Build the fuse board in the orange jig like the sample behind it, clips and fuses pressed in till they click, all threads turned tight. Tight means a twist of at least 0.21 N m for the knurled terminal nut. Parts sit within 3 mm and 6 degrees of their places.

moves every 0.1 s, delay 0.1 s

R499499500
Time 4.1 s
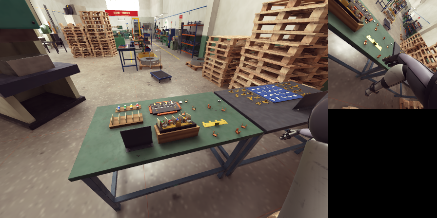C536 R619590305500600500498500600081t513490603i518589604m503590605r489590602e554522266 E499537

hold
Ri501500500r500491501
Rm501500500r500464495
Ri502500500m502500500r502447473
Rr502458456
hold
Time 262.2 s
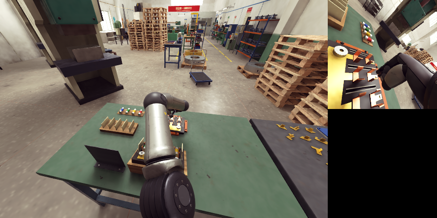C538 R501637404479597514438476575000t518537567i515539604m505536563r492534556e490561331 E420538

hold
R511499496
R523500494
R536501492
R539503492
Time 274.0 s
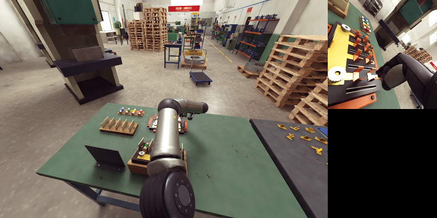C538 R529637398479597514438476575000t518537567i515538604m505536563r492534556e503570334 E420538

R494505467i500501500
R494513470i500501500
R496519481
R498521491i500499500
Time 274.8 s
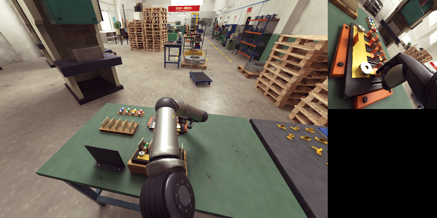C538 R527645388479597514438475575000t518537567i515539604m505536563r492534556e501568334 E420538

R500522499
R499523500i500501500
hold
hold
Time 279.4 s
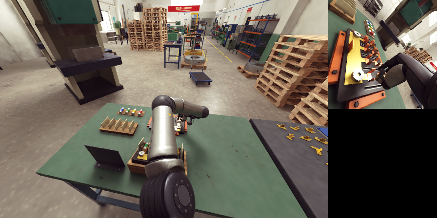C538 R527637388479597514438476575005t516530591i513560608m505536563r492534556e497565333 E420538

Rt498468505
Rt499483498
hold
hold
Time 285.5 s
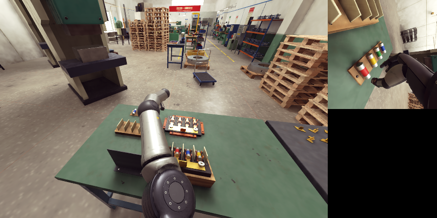C538 R477634417506594534402500518022t513515604i512563605m505537562r492533556e483571332 E420538

R501531498
R501527498
R500521498
R500512498
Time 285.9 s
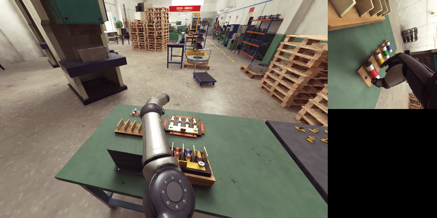C538 R478643417506594534402500518022t513515604i512563605m505537562r492533556e485576333 E420538

hold
hold
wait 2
Rt500505500i500495500
hold
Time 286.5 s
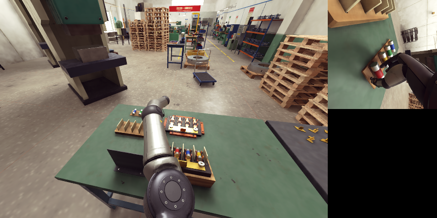C538 R478647417506594534402500518022t513515604i512563605m505537562r492533556e486578333 E420538

Rt500505500
Rt500504500i500495500
Rt500504500
Rt500504500i500495500
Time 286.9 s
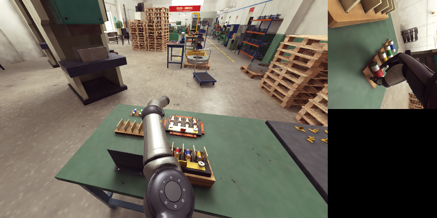C538 R478647417506594534402500518014t513520604i513558605m505537562r492533556e486578333 E420538

Rt500504500i500499500
Rt500504500
Rt499500500i500498500
Rt500504499i501492499r500500499
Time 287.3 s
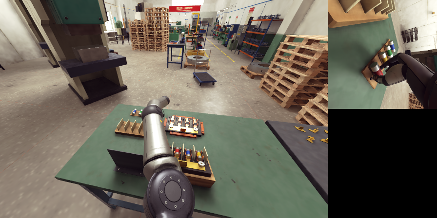C538 R478647417506594534402500518010t513524605i512557606m505537562r492533556e486578333 E420538

Rt501509497i502487496m500500497r500500498
Rt501513496i502484495r500500497
Rt501513496i502486495
Rt501514496i502486496m500500497r500500498
Rr500500498
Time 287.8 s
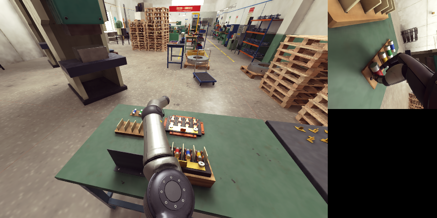C538 R478647417506594534402500518008t513525604i513554605m505537559r492533553e486578333 E420538

Rm500500497r500500498
hold
Rm500500498r500500498
R500497499
R500485498m500500498r500501498
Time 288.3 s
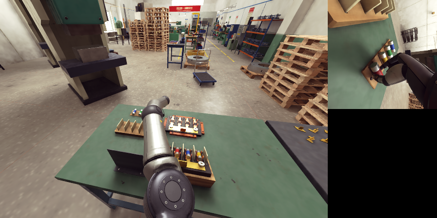C538 R478647417506594534402500518008t513525604i513554606m505537555r492534550e486578333 E420538

R503472497
R518467489e491477497
R536471481t502514496m500501499r500501499
R551479474
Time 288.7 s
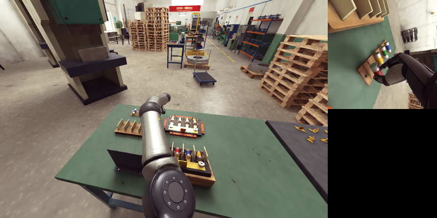C538 R481639415506594534402500518008t513525604i513554605m505537554r492535548e484573332 E420538

R558484472
R561487470
R562488470r500501499e513493502
R561489469e514498503
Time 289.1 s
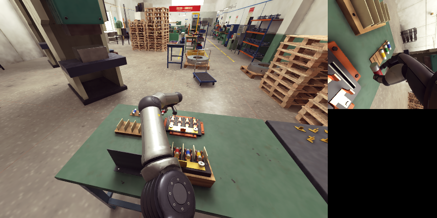C538 R499634407506594534402500518008t513525604i513554605m505538553r492535547e484565331 E420538

R561489470499499500500
R560490470
R556493472
R541504479
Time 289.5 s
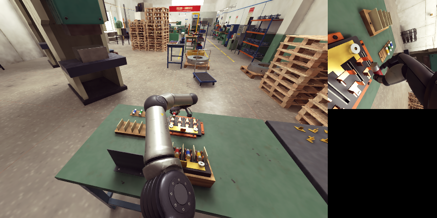C538 R520631397505594533401499517008t513525604i513554605m505538553r492536547e490565332 E420538

R524515487
R509516494
hold
R499503499
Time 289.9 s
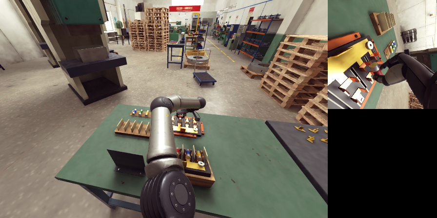C538 R528635393505594533401499517008t513525604i513554605m505538553r492536547e495568333 E420538

hold
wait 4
R499499500
hold
hold
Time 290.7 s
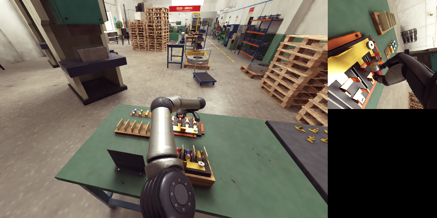C538 R528635393505594533401500517008t513525604i513554605m505538553r492536547e496568333 E420538

R499499499
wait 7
R499504498501500499500
R498510498502500499500
R498514498
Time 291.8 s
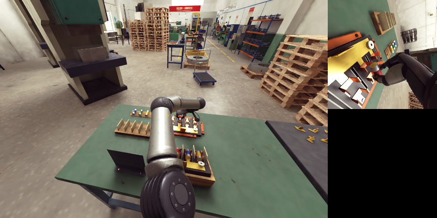C538 R528635393505594533401500517008t513525604i513554605m505538553r492536547e496568333 E420538

R498514499
R499514499
R499513499
R499509499
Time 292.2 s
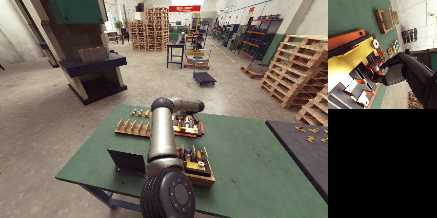C538 R528640393506594535401500517008t513525604i513553605m505538553r492536547e496569334 E420538

hold
R499501499
hold
hold
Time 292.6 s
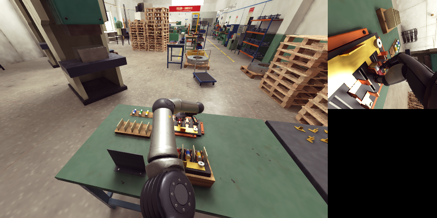C538 R528643393506594535401500517008t513525605i513553605m505538553r492536547e497570334 E420538

Rt500507498i501493498
R499499499t501500500i500499500
R499498499t500499500i500501500
R500496499t500498500i500503500
R500486500t500497500i500504500
R500475499t500493500i500508500m500500502r500499502
R499468499t500493500i500507500m500500505r500498505
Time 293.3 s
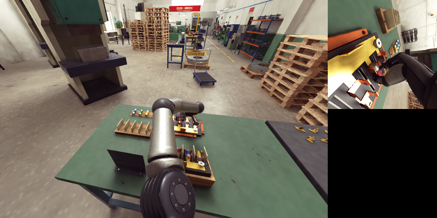C538 R528642393506594535401500517013t513522605i513557606m505538553r492536547e497569334 E420538

R499468499r500498506
R499478499m500500505r500499505
R499488499m500499504r500500504
Rm500499504
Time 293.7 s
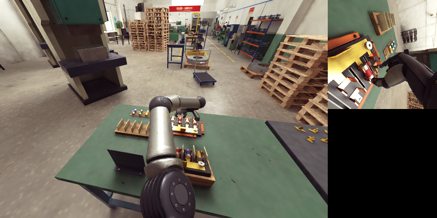C538 R528632393506594535401500517023t513515605i513563606m505538558r492534553e494567333 E420538

hold
hold
hold
B509500500
B524500499
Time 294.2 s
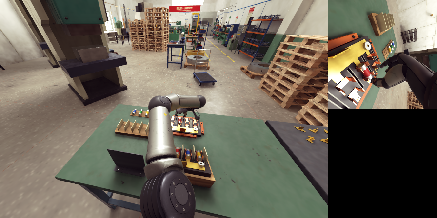C538 R528631393506594535401500517023t513515605i513564606m505537562r492534555e494566333 E420538

B541500498
B551500498
B555500498
B550500498
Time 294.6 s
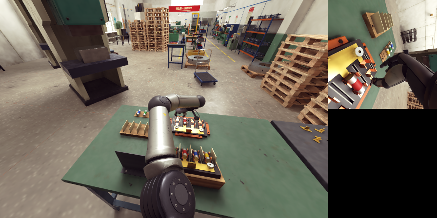C538 R527631393506594535401500517023t513515605i513564606m505537562r492534555e493566333 E420538

B539500499
B522500499
hold
hold
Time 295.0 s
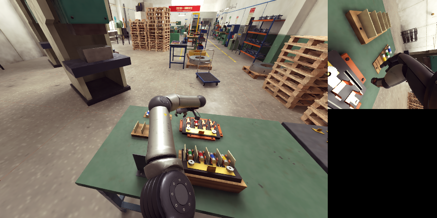C538 R528631393507594535401501517023t513515605i513564606m505537562r492534555e496566333 E420538

hold
hold
hold
hold
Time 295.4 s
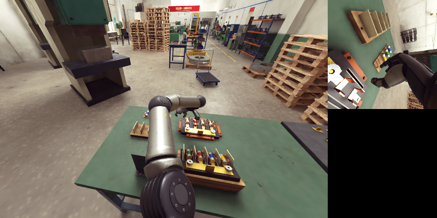C538 R527631393506594535401500517023t513515605i513564606m505537562r492534555e493566333 E420538

hold
hold
R486498506
R470497513
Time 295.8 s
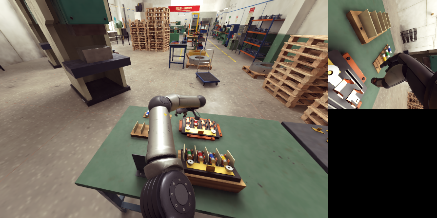C538 R528631393506594535401500517023t513515605i513564606m505537562r492534555e494566333 E420538

R453496521
R444495525
R440494527500500500500
R438494528
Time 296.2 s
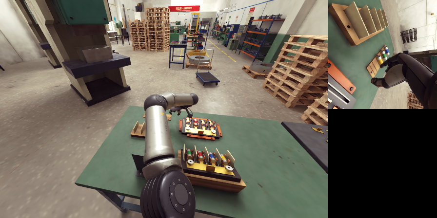C538 R516631399506594535401500517023t513515605i513564606m505537562r492534555e489564332 E420538

R438494528
R438495529e487508499
R438495529e490512500
R441497527500500500500e494517502
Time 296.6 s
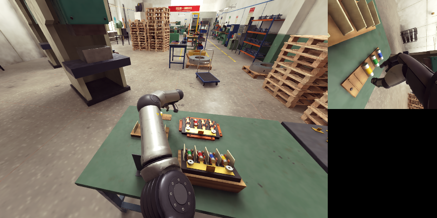C538 R495629408506594534401500517023t513515605i513564606m505537562r492534555e483564331 E420538

R455506520
R472515512
R488516505500501501500
hold
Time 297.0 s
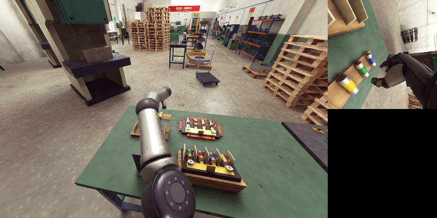C538 R479630416506594534401501517023t513515605i513564606m505537562r492534555e482569331 E420538

hold
hold
hold
hold
hold
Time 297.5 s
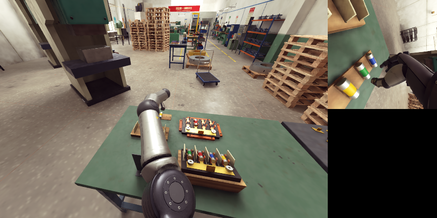C538 R478633417506594534402500518023t513515605i513564606m505537562r492534555e482571332 E420538

R500499498
hold
R500499498
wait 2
R500509497500499500500
R500519496
R501528496
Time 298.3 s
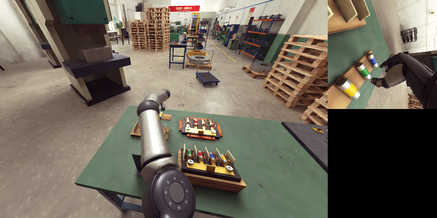C538 R478635417506594534402500517023t513515605i513564606m505537562r492534555e482571332 E420538

R500531497
R500527498
R500522499
R500513499
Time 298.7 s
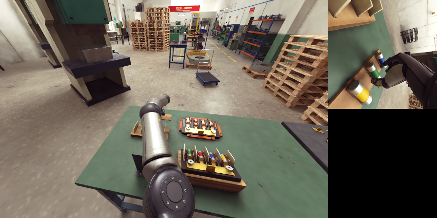C538 R478644416506594534401500517023t513515605i513564606m505537562r492534555e484575332 E420538

hold
hold
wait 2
Rt500506500i500494500
hold
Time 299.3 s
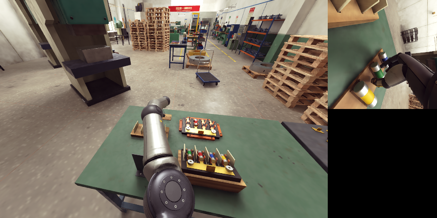C538 R478647416506594534401500517023t513515605i513564606m505537562r492534555e485577333 E420538

Ri500494500
Rt499505500i500494500
Rt499505500i500494500
Rt500505500i501493500
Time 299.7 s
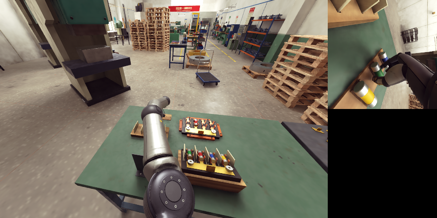C538 R478647416506594534401500517013t513521605i513557606m506537562r492534555e485577333 E420538

Rt500502500i500498500
Rt501505499i501493498
Rt501511497i502487496m500500498r500500498
Rt502515495i503484494m500500497
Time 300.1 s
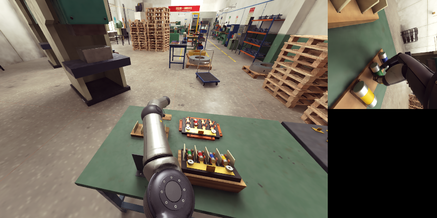C538 R478647416506594534401500517009t512523605i513554606m506537562r492534555e485577333 E420538

Rr500500498
Rt501515495i502483494m500500497r500500498
Rr500500498
Rm500500497r500500498
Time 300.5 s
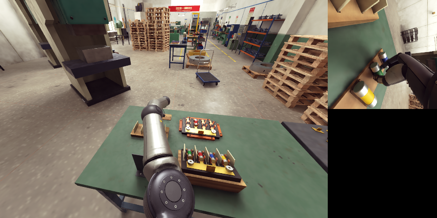C538 R478647416506594534401500517008t513524604i513553606m506537559r492534552e485577333 E420538

hold
Rm500500497r500500498
R500496498
R500484498
R504470497m500501498r500501498
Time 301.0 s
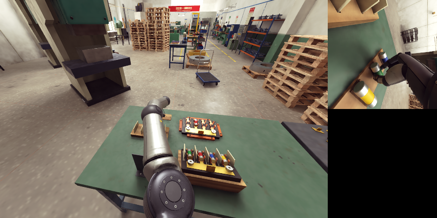C538 R478647416506594534401500517008t513524604i513553606m506537555r492534550e485577333 E420538

R520467490e492479496
R539472482
R555482476
R562487474501501500500r499501499
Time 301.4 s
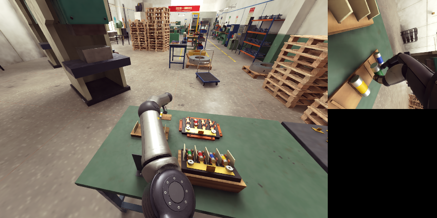C538 R484638414506594534401500517009t513524604i513553606m506538553r492535548e483571332 E420538

R564490474
R564490473
R564491473
R565491473
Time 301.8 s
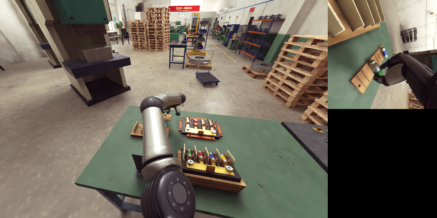C538 R504635406506594534402500518009t513524604i513553606m506538553r491536547e487566332 E420538

R565491473500501499500
R564491473
R563492473
R559495474
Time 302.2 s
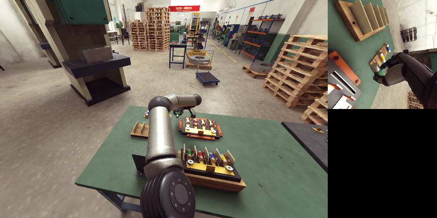C538 R526632397506594535402500518009t512524604i513553606m506538553r491536547e495567333 E420538

R544506481
R525516488
R510517495
hold
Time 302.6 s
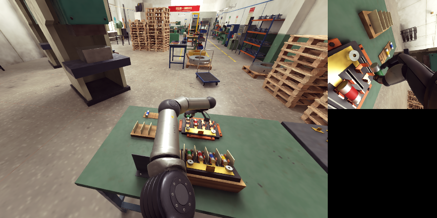C538 R542633390506594534402500519009t512524604i513553606m506538553r491536547e504572334 E420538

hold
hold
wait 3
R498498500
hold
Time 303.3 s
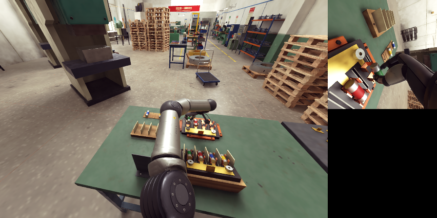C538 R543636390507594534402500519009t512524604i513553606m506538553r491536547e505573334 E420538

hold
hold
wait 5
R498505498501501500500
R498510498502501500500
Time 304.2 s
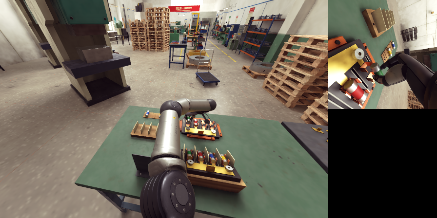C538 R543636390507594534402500519009t512524604i513553606m506538553r491536547e505573334 E420538

R498514498
R499514499
R499514499
R499513499
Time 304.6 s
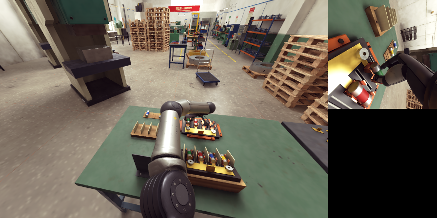C538 R543640390507593536402500519009t512524604i513553606m506538553r491536547e505573334 E420538

R499509499
R499505499
hold
hold
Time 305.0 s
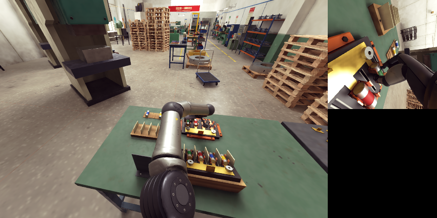C538 R542643390507593536402500519009t512524604i513553605m506538553r491536547e506574334 E420538

hold
R499499499t501508498i501492498
R499498499t501500500i500499500
Rt500499500i500501500
R499495499t500497500i500503500
R499482499t500497500i500504500
R496469501t500493500i500509500m500500502r500499502
R481464506m500500505r500498505
